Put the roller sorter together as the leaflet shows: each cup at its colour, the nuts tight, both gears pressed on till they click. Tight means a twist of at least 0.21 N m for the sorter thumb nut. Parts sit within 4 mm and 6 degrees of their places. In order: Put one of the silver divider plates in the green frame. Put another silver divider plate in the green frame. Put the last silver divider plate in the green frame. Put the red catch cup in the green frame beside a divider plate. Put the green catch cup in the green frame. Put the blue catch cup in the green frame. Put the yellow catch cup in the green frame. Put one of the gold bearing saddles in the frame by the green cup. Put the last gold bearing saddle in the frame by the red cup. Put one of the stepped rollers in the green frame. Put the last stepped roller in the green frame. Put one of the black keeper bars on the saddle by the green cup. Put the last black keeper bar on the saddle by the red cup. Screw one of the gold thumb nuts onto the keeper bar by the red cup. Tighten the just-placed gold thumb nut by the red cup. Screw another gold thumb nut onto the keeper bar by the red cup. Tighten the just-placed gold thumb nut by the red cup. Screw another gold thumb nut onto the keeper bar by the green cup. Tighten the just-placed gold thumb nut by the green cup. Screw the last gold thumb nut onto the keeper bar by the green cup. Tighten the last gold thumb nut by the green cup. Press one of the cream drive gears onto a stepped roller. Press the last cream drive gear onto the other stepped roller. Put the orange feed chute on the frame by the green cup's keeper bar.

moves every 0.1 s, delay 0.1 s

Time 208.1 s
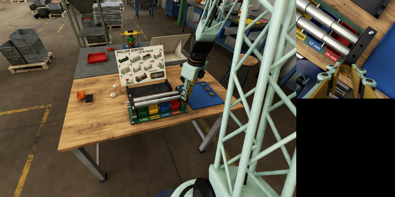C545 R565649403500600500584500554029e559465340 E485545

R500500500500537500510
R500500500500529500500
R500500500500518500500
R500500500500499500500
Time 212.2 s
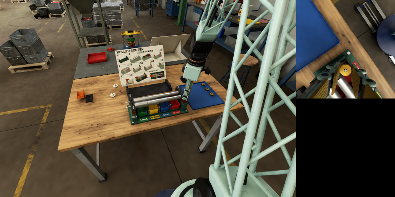C545 R565649403500600500449500414029e559465339 E485545

R500500500500533500500
R500500500500535499500
R500500500500536499500
R500500500500536500500
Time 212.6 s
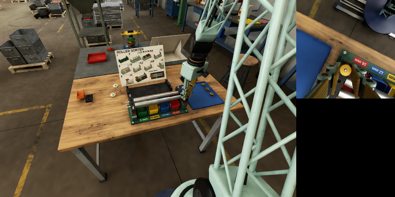C545 R565649403501600500410500457029e559465340 E485545

R500500500501535500500
R500500500501535500500
R500500500500536500500
R500500500500536500500
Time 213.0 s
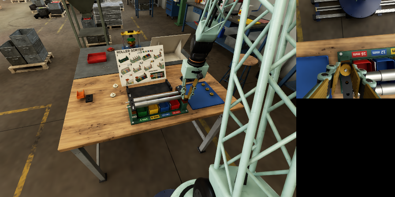C545 R565649403500600500401500510029e559465339 E485545

R500500500500534500500
R500500500500527500500
R500500500500519500500
R500500500500517500500
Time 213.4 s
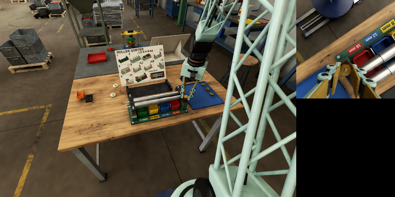C545 R565649403500600500414500550029e559465340 E485545

R500500500500518500500
R500500500500519500500
R500500500500519500500
R500500500500518500500
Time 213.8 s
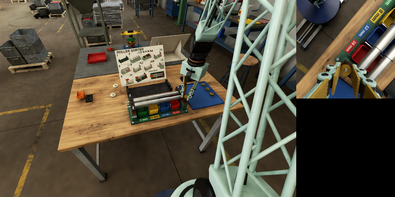C545 R565649403500600500432500573029e559465340 E485545

R500500500500518500500
R500500500500519500500
R500500500500519500500
R500500500500519500500
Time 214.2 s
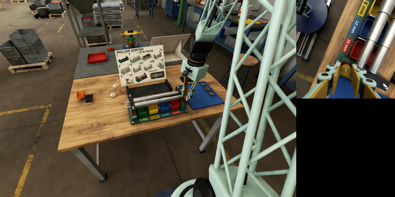C545 R565649403500600500455500589029e559465340 E485545

R500500500500520500500
R500500500500519500500
R500500500500519500500
R500500500500519500500
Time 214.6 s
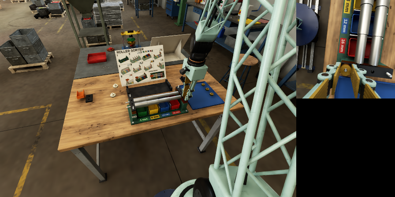C545 R565649403500600500482500598028e559465340 E485545

R500500500500519500500
R500500500500515500500
R500500500500498500500
hold
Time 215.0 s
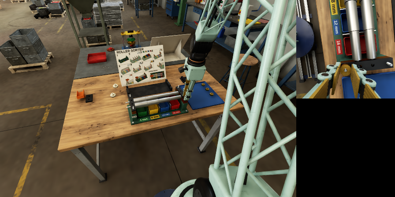C545 R565649403500600500497500600028e559465340 E485545

hold
hold
hold
R500500500500505500500
R500500500500512500500
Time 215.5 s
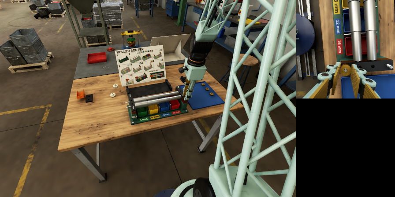C545 R565649403500600500497500600028e559465340 E485545

R500500500500516500500
R500500500500517500500
R500500500500517500500
R500500500500516500500
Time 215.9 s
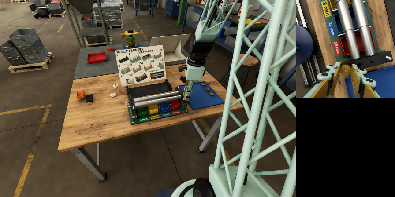C545 R565649403500600500517500599029e559465340 E485545

R500500500500510500500
hold
hold
R500500500500500500511
hold
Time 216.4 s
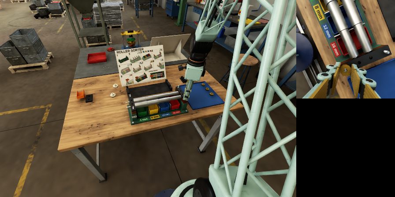C545 R565649403500600500528500596029e559465340 E485545

hold
hold
hold
hold
R500498500
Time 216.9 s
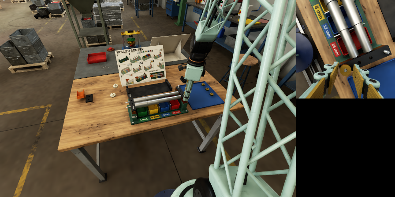C545 R565649403500600500528500596040e559465340 E485545

R500491500
R501482501500499500506
R508477504500494500500
R517478509500487500500
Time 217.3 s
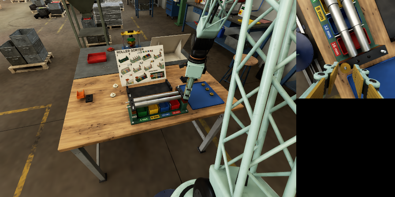C545 R567642404501600500524500597043e559462335 E485545

R526488515499479500500
R531501519499473500500
R536511522500469500500
R537513521500469500500
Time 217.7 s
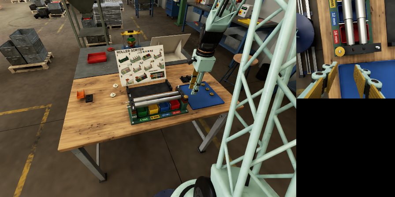C545 R580641411499600499485500599046e566465338 E485545

R536515521501469499500
R536517522501469498500
R537517521501469498500
R537517521501469499500
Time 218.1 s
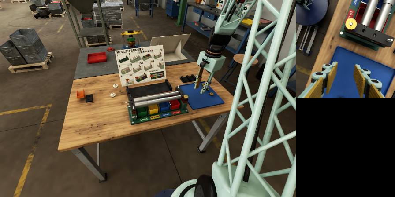C545 R594646419499600499446501584046e574471346 E485545

R537517521502470499500
R537517522502469499500
R537518522502469498500
R537517521502470498500
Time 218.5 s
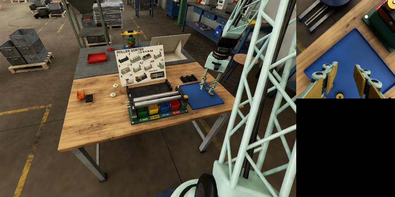C545 R612655430499600499411499545046e587482356 E485545

R536517521502469498500
R536518521501469498500
R532519519501472499500
R527519516502476499500
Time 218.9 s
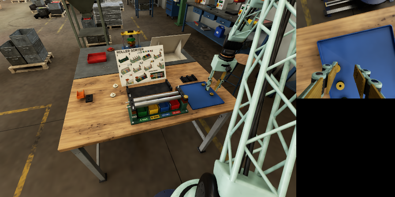C545 R626661438499600499400499506046e594490362 E485545

R517519509502486498500
R507517504
R501510501
hold
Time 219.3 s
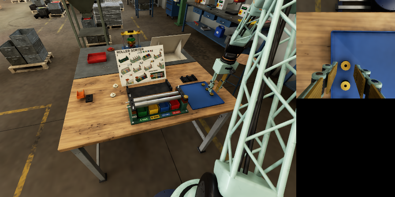C545 R632669441500600499401500488046e600498367 E485545

hold
hold
R500507500
R500513500
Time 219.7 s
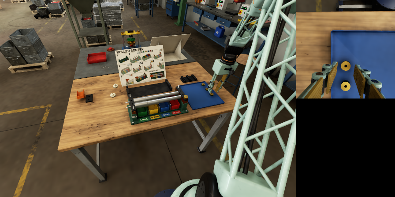C545 R632670441500600500401500488046e600498368 E485545

R500517500
R500516500
R500514500
R500512500
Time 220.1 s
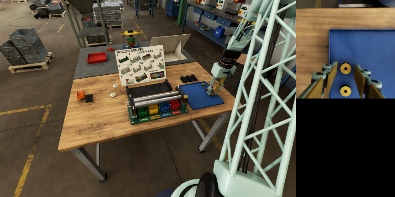C545 R632677441500600500401500488046e601502371 E485545

R500506500
hold
hold
R500500500500500500474
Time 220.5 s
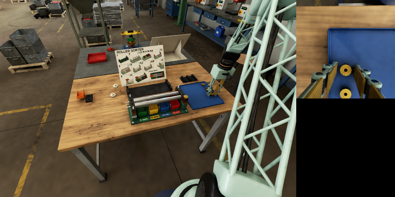C545 R632678441500600500401501488046e601503371 E485545

hold
hold
hold
hold
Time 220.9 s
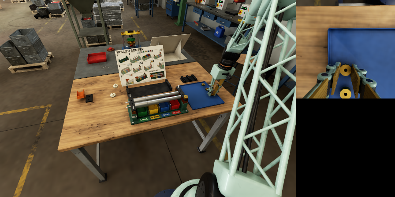C545 R632678441500600500401500488029e601503371 E485545

hold
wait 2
R498490499
R496480499500499500500
R488474498500489500500
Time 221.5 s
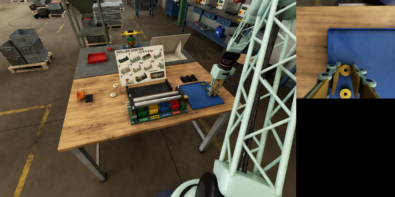C545 R631677441500600500401500488028e601502370 E485545

R481477498500478501500
R474479497499472500500
R470482496499469500500
R468484495499468501500
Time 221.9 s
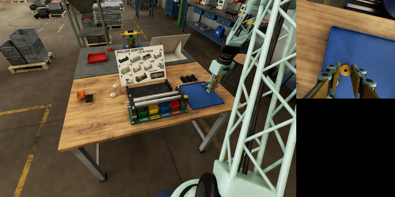C545 R624666440501600501408501461028e594494366 E485545

R469484496499468501500
R469484496499468501500
R468484496499468501500
R468483495499468501500
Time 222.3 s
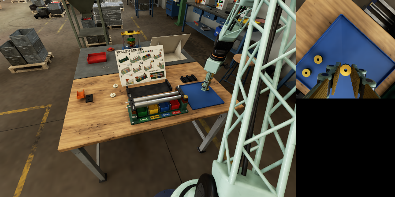C545 R608659438501600501443501418028e583485361 E485545

R469483496499468501500
R469483496499468501500
R469484495499469501500
R469484496499468501500
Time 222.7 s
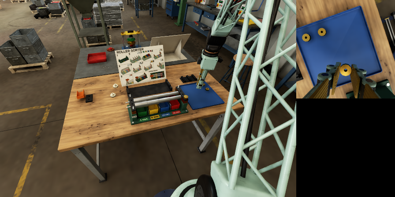C545 R594651436501600501490501401028e574479356 E485545

R469483496499468501500
R468484496499468501500
R468484495499468501500
R468486496499468501500
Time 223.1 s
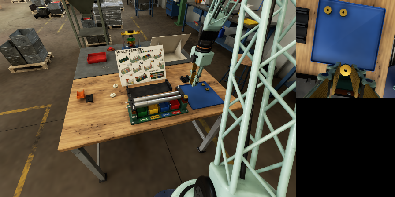C545 R580644434501600501539500408028e565474352 E485545

R469486496499468501500
R469489496499468501500
R470491496499469501500
R473497496499472501500
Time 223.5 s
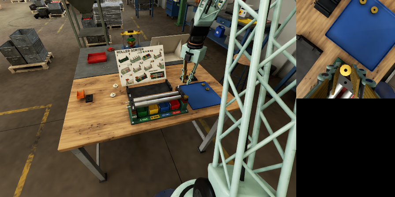C545 R568639432501600500574499433028e559471349 E485545

R478503497500476502500
R487511499500486502500
R495513499500496501500
R499510500
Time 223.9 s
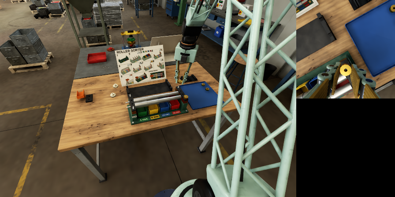C545 R558641431500600500593499463028e554472350 E485545

hold
R500499500
hold
hold
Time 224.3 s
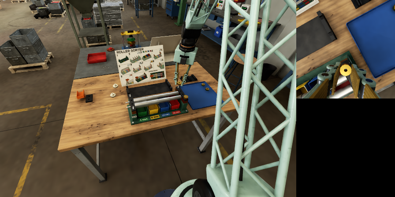C545 R558642431500600500593500463028e554472350 E485545

R500502500
R500505499
R500506499
R500505499
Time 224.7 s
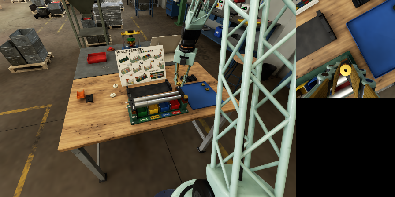C545 R558644431500600500593500463028e554472351 E485545

R500505500
R500506500
R500506500
R500506500
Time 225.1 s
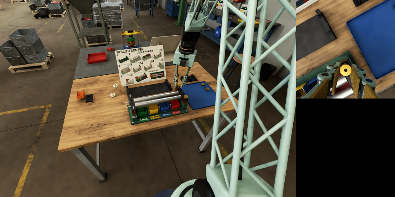C545 R558647431500600500593500463028e554474352 E485545

R500505500
R500504500
R500502500
R500500500
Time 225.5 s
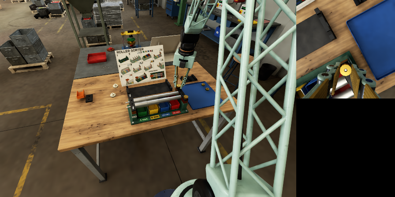C545 R558648431500600500593500463028e554474354 E485545

hold
hold
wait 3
R500500500500509500500
R500500500500521500500
